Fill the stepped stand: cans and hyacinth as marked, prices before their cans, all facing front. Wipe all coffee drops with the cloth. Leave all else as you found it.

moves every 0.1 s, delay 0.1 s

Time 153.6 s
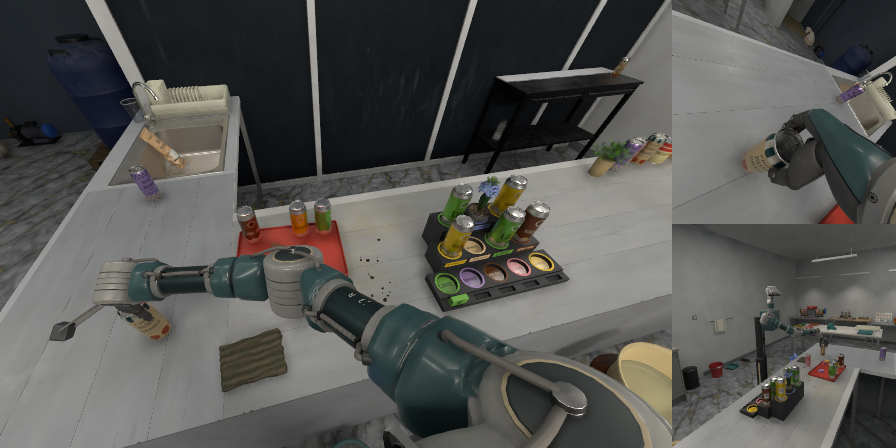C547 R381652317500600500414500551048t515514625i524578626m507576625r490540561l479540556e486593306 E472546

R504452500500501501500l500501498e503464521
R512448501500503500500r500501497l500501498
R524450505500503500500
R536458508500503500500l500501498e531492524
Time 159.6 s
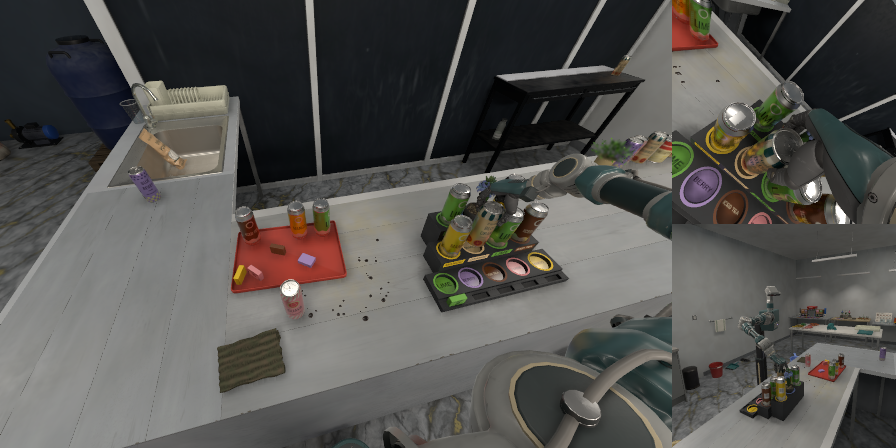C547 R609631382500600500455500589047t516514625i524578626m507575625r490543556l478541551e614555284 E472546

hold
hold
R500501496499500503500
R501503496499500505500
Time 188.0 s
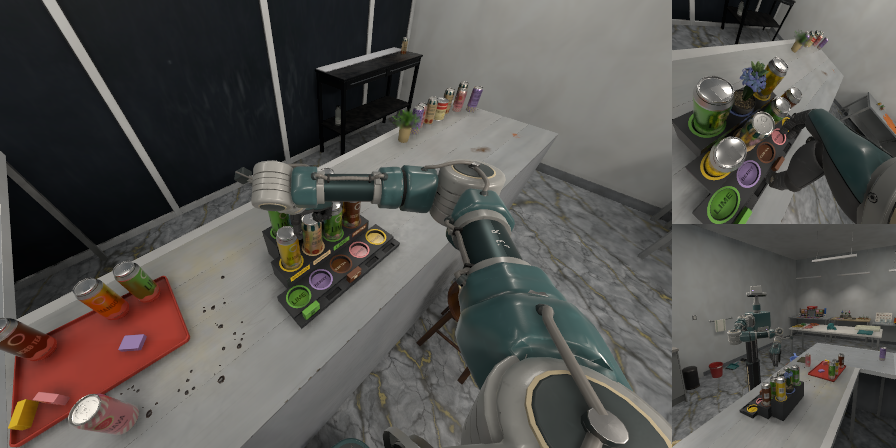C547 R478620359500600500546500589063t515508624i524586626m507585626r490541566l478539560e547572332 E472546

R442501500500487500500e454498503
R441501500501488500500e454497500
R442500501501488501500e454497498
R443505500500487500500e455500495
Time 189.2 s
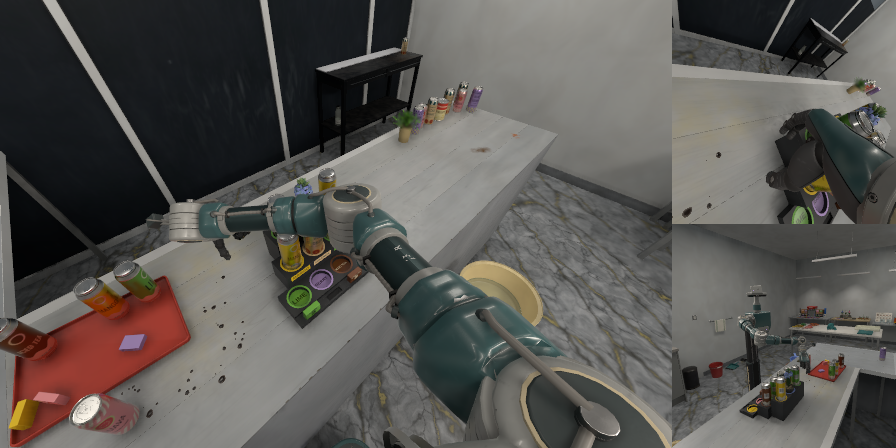C547 R429645360501600500510500600063t515508624i524586626m507586626r490541566l478539560e509582325 E472546

R500507498
hold
hold
hold
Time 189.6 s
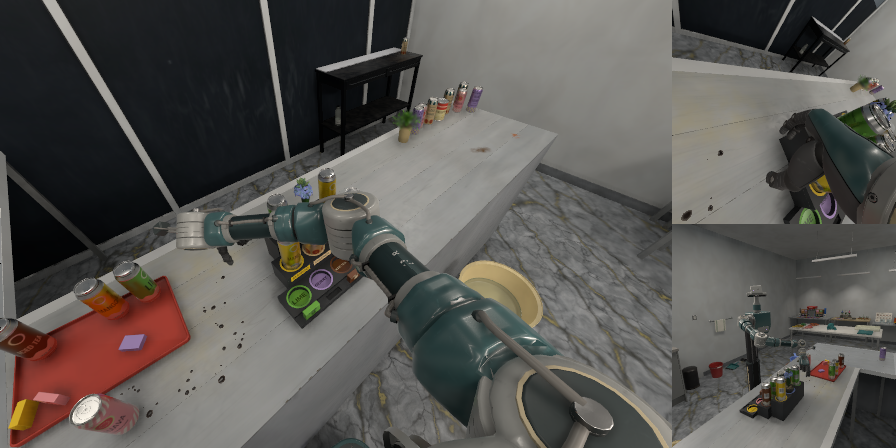C547 R429648360500600500510500600063t515508624i524586626m507586626r490541566l478539560e509583325 E472546

hold
B500502502
B500508511
B500518526
B499529543
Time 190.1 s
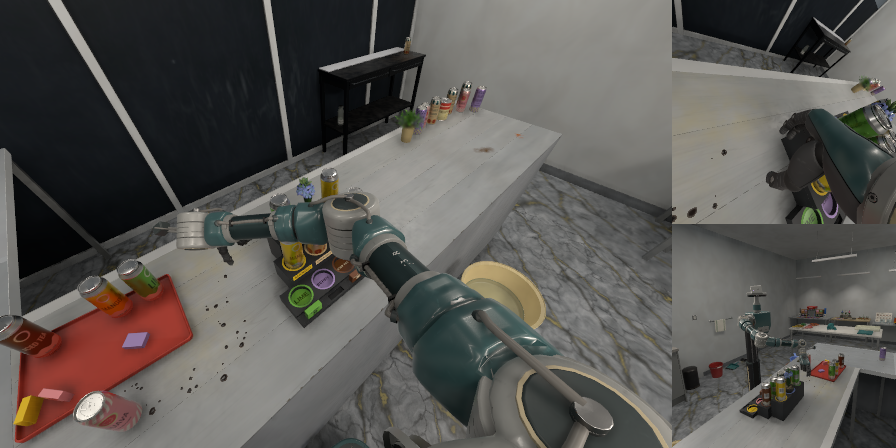C547 R428648360499600500510500600063t515508624i524586626m507586626r490541566l478539560e507583324 E472546

B498539556
B497546566
B496550573
B496552577
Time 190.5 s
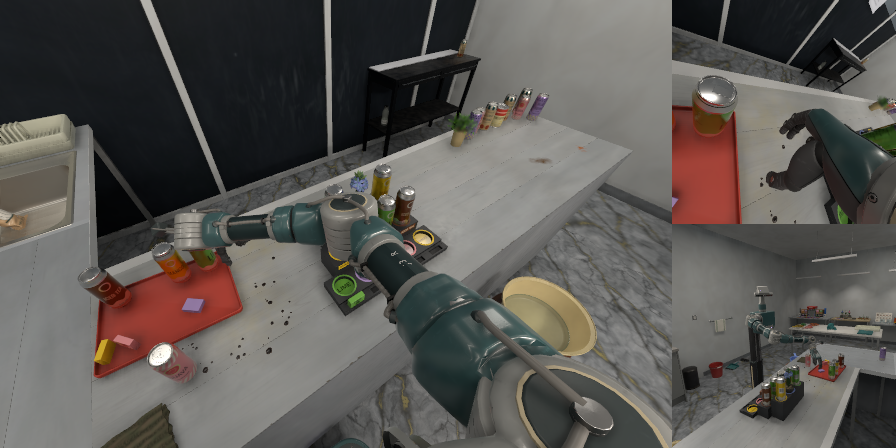C547 R428648359500600500509500600063t515508624i524586626m507586626r490541566l478539560e508583324 E472546

B496552576
B496550572
B496545565
B497538556
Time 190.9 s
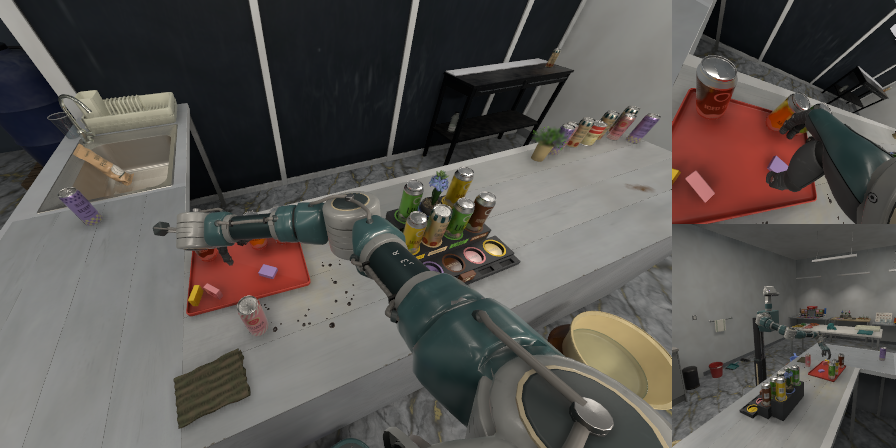C547 R429648360500600500510500600063t515508624i524586626m507585626r490541566l478539560e510583325 E472546

B498528543
B499518527
B500507511
hold
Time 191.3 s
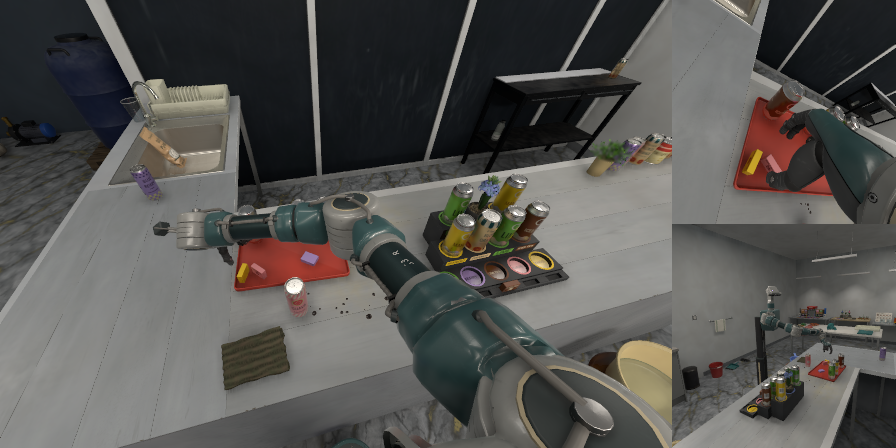C547 R430648360500600500510500600063t515508624i524586626m507585626r490541566l478539560e511583326 E472546

hold
hold
hold
hold
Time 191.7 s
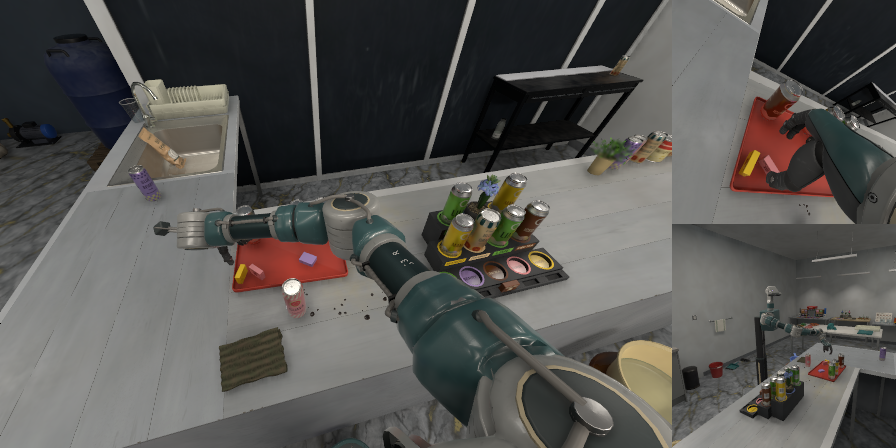C547 R429648360500600500510500600063t515508624i524586626m507586626r490541566l478539560e508583324 E472546

hold
hold
hold
R499508498
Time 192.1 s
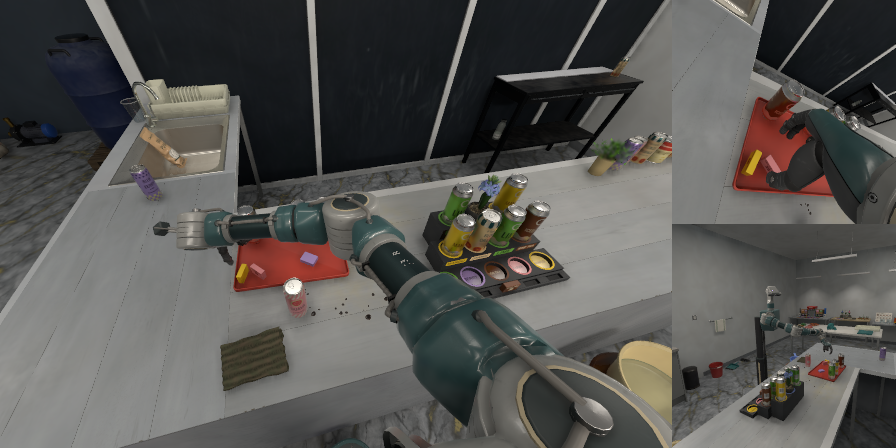C547 R429648360500600500510500600063t515508624i524586626m507586626r490541566l478539560e509583325 E472546

R497516497500499500500
R495523496
R495522496
R496520497
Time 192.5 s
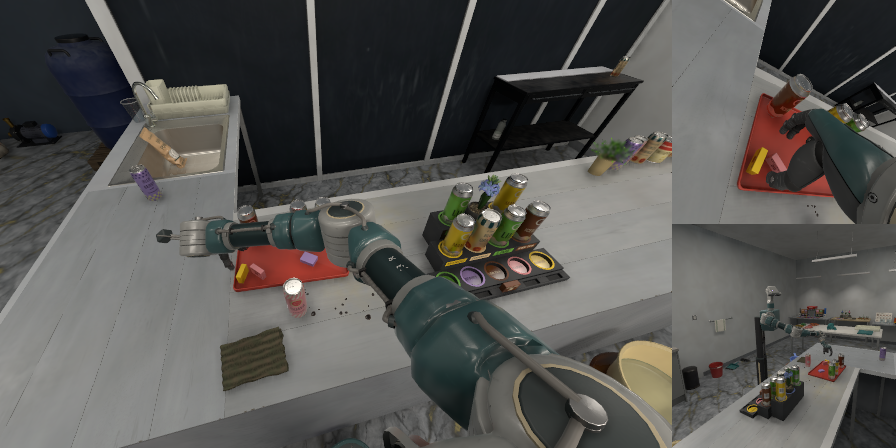C547 R428656359500600499509501600063t515508624i524586626m507586626r490541566l478539560e507588322 E472546

R497515497
R499508498
hold
hold
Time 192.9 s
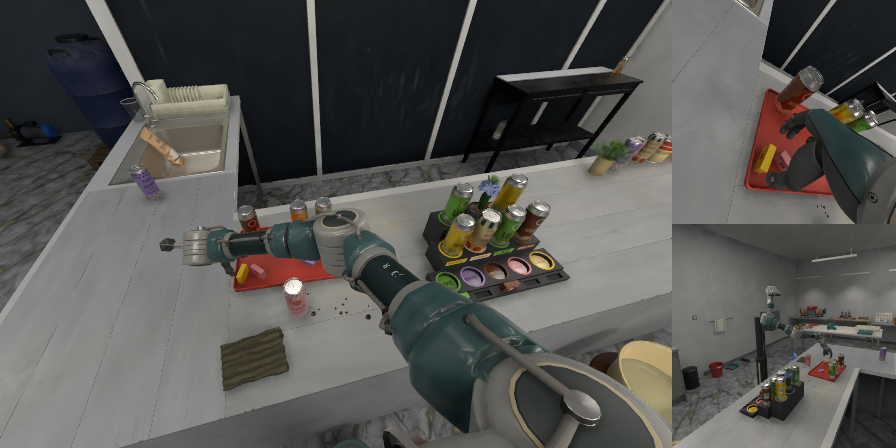C547 R427660359500600500509500600063t515508624i524586626m507586626r490541566l478539560e505590321 E472546

hold
R500506497501500500500
R500513496
R500518496
R500516498
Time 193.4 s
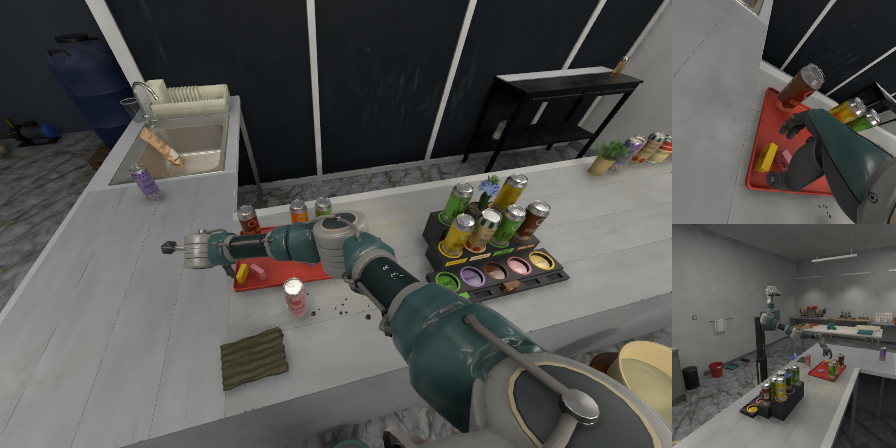C547 R427663359500600500509500600063t515508624i524586626m507586626r490541566l478539560e505591320 E472546

R500518498e493505494
R500518499
R500516498
R500513498
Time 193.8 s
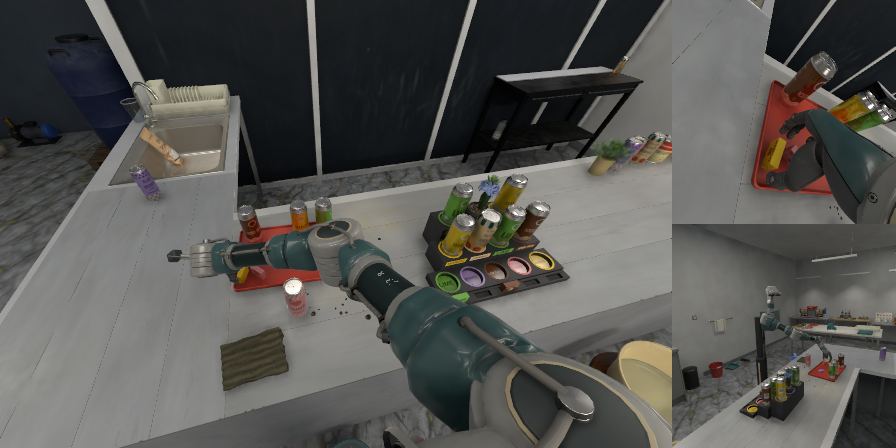C547 R427671359500600500509500600063t515508624i524586626m507586626r490541566l478539560e503595317 E472546

hold
R500502499
hold
Rt500506500i500495500m500494500
Rt500511500i500490500m500489500
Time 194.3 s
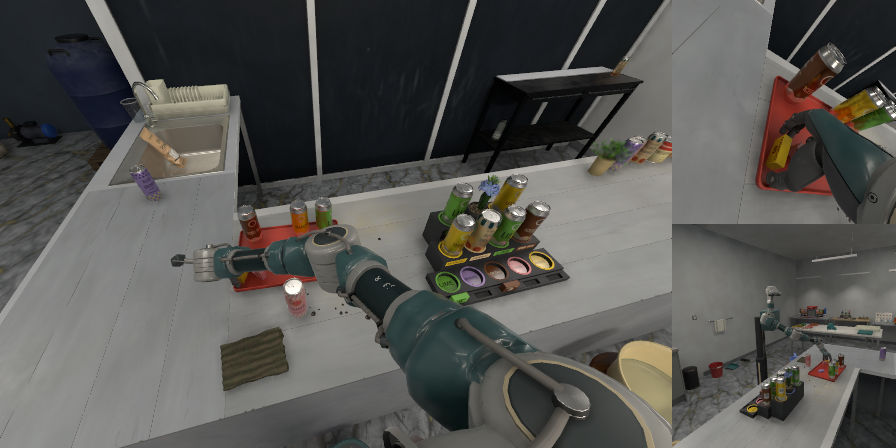C547 R427674358500600500509500600063t515508624i524586626m507586626r490541566l478539560e502596316 E472546

Rt500512500i500489500m500488500
Rt500502500i500499500m500499500
Rt500506499i499499499m500498498r500500499l501501499
Rt500512498i499497499m499496498r500500497l501501497
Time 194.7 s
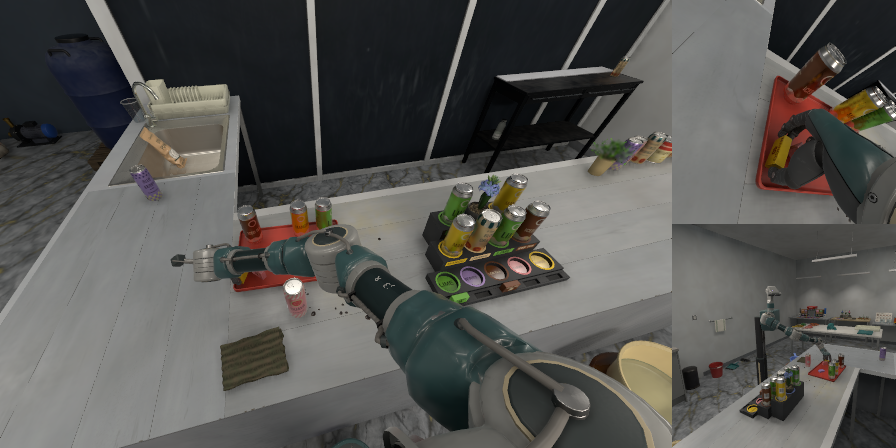C547 R427674358500600500509500600048t515515625i524578626m507578626r490541566l478539560e502596316 E472546

Rt501513498i499494499m499493498
Rt501514498i499492499m500491498r500500497l501500497
Rr500500497
Rl500500498
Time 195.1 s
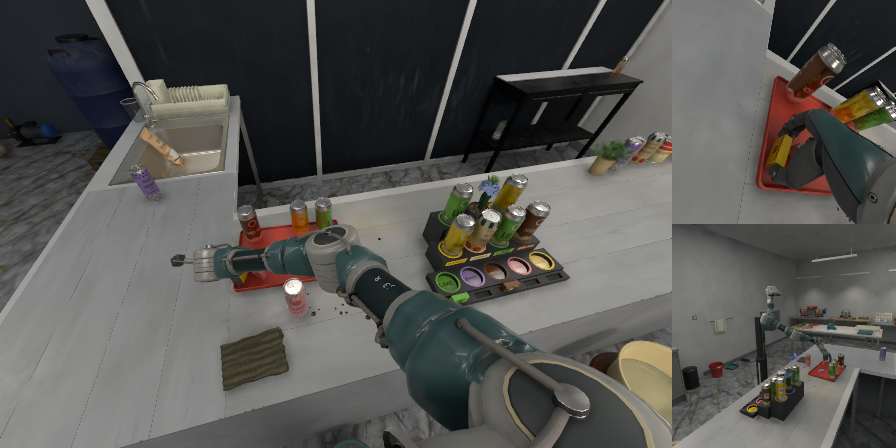C547 R427674358500600500509500600045t515517624i523578625m506577625r490541562l479540556e502596316 E472546

Rr500500497l500500498
hold
Rm500492499r500501497l500501498
R500494498
R500484498
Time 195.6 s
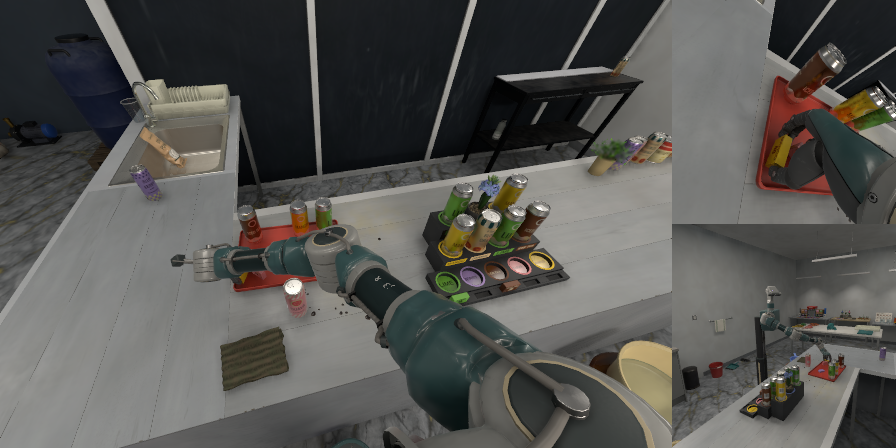C547 R427674358500600500509500600045t515517624i523577625m506577625r490541558l479540553e502596316 E472546

R500475499t500514498i500493499r499501498l500501499
R500470499
R499472498
R499476499
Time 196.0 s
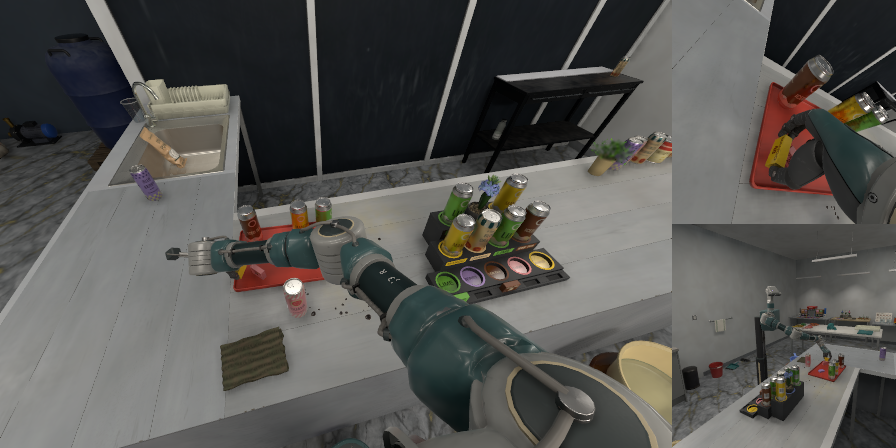C547 R427664358500600500509500600045t515517624i524577625m507577626r490542556l478541552e505591320 E472546

R499485498
R500492499
hold
hold
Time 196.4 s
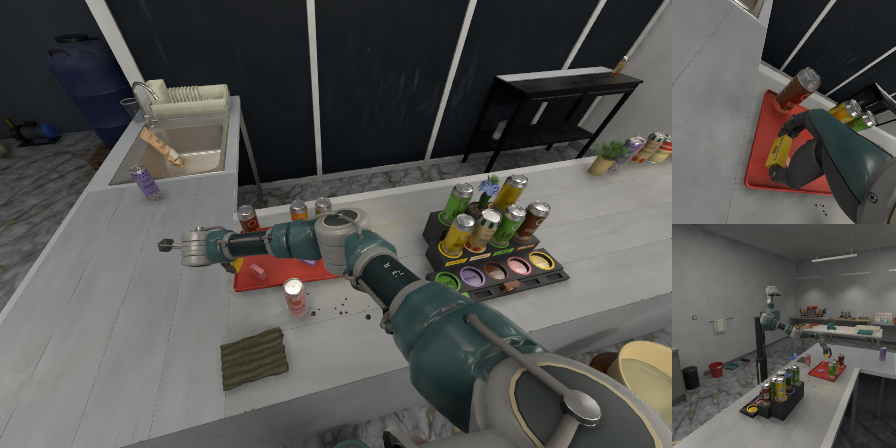C547 R427659358500600500509500600045t515517624i524577625m507577626r490542556l478541552e506590321 E472546

hold
hold
R500500498
hold
R500500498
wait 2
Rt502515498r500501500l500500499 B500498499
B499492496
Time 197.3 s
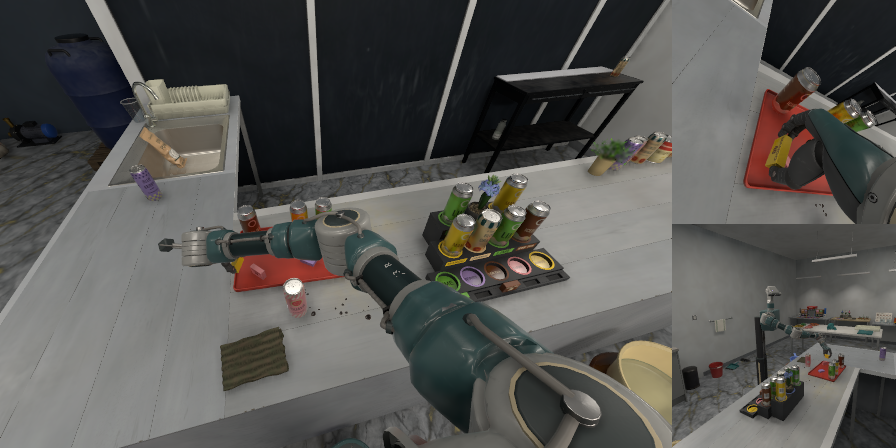C547 R427659358500600500509500600045t515517624i524577625m507577626r490542556l478541552e506590321 E472546

B498484492
B497475488
B495466484
B494459481
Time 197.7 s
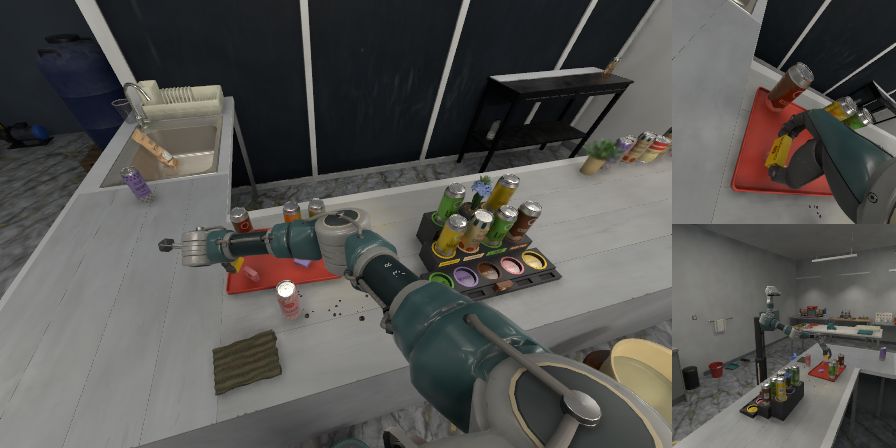C547 R428659358500600500509500600045t516517624i524577625m507577626r490543556l478541551e510590322 E472546

B493454478
B493450475
B492446473
B492444473
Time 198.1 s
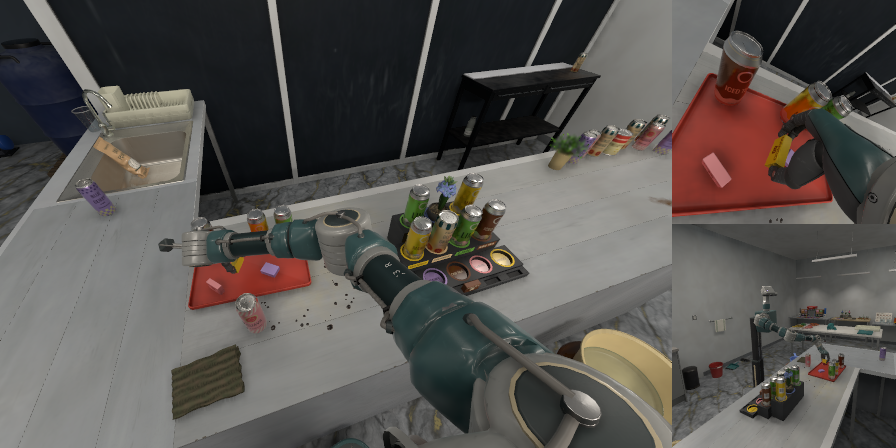C547 R427659358500600500509500600045t516517624i524577625m507577626r490543556l478541551e510590322 E472546

B492443473
B492444473
B492446473
B492450475
